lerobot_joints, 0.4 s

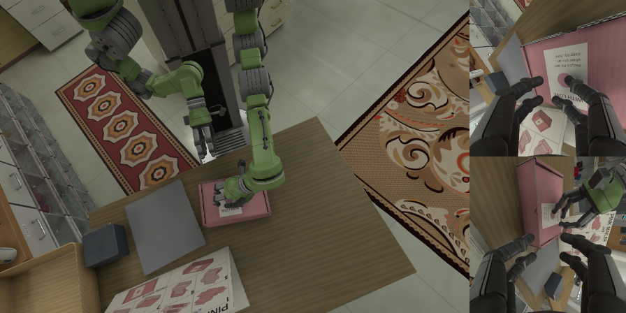R joints -47 -51 64 112 -9 -106 76, 432 -68 1033, 81 -11 -57, 57 -8 82, 40, tips 18 -28 146, 18 28 146, -18 28 146, -18 -28 147. L joints -13 25 56 24 80 -125 -46, 592 -71 988, -10 -58 -81, 33 75 -58, 33, tips 19 35 151, 18 -15 147, -18 -15 147, -18 15 147. Torso joints 705. Base. Camera 794 14 1771, -39 0 -92, 30 94 -13
{"right_j1.pos": -47.5, "right_j2.pos": -50.6, "right_j3.pos": 64.4, "right_j4.pos": 111.9, "right_j5.pos": -9.2, "right_j6.pos": -105.6, "right_j7.pos": 75.7, "right_grip.pos": 32, "right_thumb_x.pos": 18.3, "right_thumb_y.pos": -27.9, "right_thumb_z.pos": 146.4, "right_index_x.pos": 18.4, "right_index_y.pos": 28.2, "right_index_z.pos": 146.4, "right_middle_x.pos": -18.4, "right_middle_y.pos": 27.7, "right_middle_z.pos": 146.4, "right_ring_x.pos": -18.4, "right_ring_y.pos": -27.7, "right_ring_z.pos": 146.8, "left_j1.pos": -13.0, "left_j2.pos": 25.3, "left_j3.pos": 55.7, "left_j4.pos": 24.3, "left_j5.pos": 80.2, "left_j6.pos": -124.7, "left_j7.pos": -46.1, "left_grip.pos": 26, "left_thumb_x.pos": 19.3, "left_thumb_y.pos": 34.5, "left_thumb_z.pos": 150.7, "left_index_x.pos": 18.4, "left_index_y.pos": -14.6, "left_index_z.pos": 146.6, "left_middle_x.pos": -18.4, "left_middle_y.pos": -14.8, "left_middle_z.pos": 146.6, "left_ring_x.pos": -18.4, "left_ring_y.pos": 15.1, "left_ring_z.pos": 146.7, "t1.pos": 704.8, "forward.pos": 0.0, "left.pos": 0.0, "turn_left.pos": 0.0}

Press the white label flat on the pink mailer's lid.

{"right_j1.pos": -47.2, "right_j2.pos": -50.4, "right_j3.pos": 64.4, "right_j4.pos": 111.6, "right_j5.pos": -9.1, "right_j6.pos": -105.5, "right_j7.pos": 75.5, "right_grip.pos": 33, "right_thumb_x.pos": 18.3, "right_thumb_y.pos": -28.0, "right_thumb_z.pos": 146.4, "right_index_x.pos": 18.4, "right_index_y.pos": 28.3, "right_index_z.pos": 146.3, "right_middle_x.pos": -18.4, "right_middle_y.pos": 27.8, "right_middle_z.pos": 146.4, "right_ring_x.pos": -18.4, "right_ring_y.pos": -27.8, "right_ring_z.pos": 146.8, "left_j1.pos": -12.9, "left_j2.pos": 17.4, "left_j3.pos": 60.1, "left_j4.pos": 25.8, "left_j5.pos": 79.4, "left_j6.pos": -123.2, "left_j7.pos": -40.1, "left_grip.pos": 17, "left_thumb_x.pos": 19.1, "left_thumb_y.pos": 20.8, "left_thumb_z.pos": 148.4, "left_index_x.pos": 18.4, "left_index_y.pos": -15.0, "left_index_z.pos": 146.7, "left_middle_x.pos": -18.4, "left_middle_y.pos": -15.2, "left_middle_z.pos": 146.7, "left_ring_x.pos": -18.4, "left_ring_y.pos": 15.4, "left_ring_z.pos": 146.9, "t1.pos": 704.8, "forward.pos": -0.2, "left.pos": -0.1, "turn_left.pos": 0.0}
